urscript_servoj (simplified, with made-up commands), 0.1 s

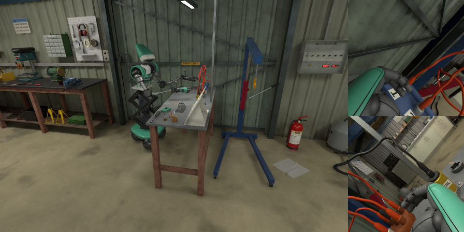R joints 35 10 -19 79 34 -14 73, 715 -69 958, 54 84 -3, 84 -54 0, 44, tips 15 17 124, 23 76 126, 6 76 125, -10 41 61, -22 40 55. L joints 26 13 7 97 -2 -38 94, 688 347 972, 89 -39 -24, -40 -92 0, 45, tips 15 -16 124, 26 -75 125, 7 -75 125, -10 -41 61, -21 -39 56. Torso joints 233. Base. Camera 1364 -2312 1574, -34 85 -39, 93 35 -4
right: servoj([0.6160, 0.1755, -0.3292, 1.3814, 0.5935, -0.2468, 1.2727])
right: rq_move(137)
right: set_thumb([0.015, 0.017, 0.124])
right: set_index([0.023, 0.076, 0.126])
right: set_middle([0.006, 0.076, 0.125])
right: set_ring([-0.010, 0.041, 0.061])
right: set_little([-0.022, 0.040, 0.055])
left: servoj([0.4487, 0.2284, 0.1249, 1.6843, -0.0331, -0.6570, 1.6335])
left: rq_move(137)
left: set_thumb([0.015, -0.016, 0.124])
left: set_index([0.026, -0.075, 0.125])
left: set_middle([0.007, -0.075, 0.125])
left: set_ring([-0.010, -0.041, 0.061])
left: set_little([-0.021, -0.039, 0.056])
set_torso([0.233])
set_base([0.000, 0.000, 0.0000])

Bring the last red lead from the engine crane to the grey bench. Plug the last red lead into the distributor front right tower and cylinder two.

right: servoj([0.4856, 0.1738, -0.2773, 1.5468, 0.5408, -0.2977, 1.2833])
right: rq_move(131)
right: set_thumb([0.015, 0.016, 0.124])
right: set_index([0.023, 0.077, 0.126])
right: set_middle([0.006, 0.077, 0.125])
right: set_ring([-0.010, 0.039, 0.064])
right: set_little([-0.021, 0.040, 0.058])
left: servoj([0.3340, 0.2236, 0.1482, 1.8342, -0.0205, -0.6927, 1.6347])
left: rq_move(131)
left: set_index([0.025, -0.077, 0.125])
left: set_middle([0.006, -0.078, 0.125])
left: set_ring([-0.010, -0.040, 0.065])
left: set_little([-0.021, -0.040, 0.057])
set_base([0.000, 0.000, -0.0001])
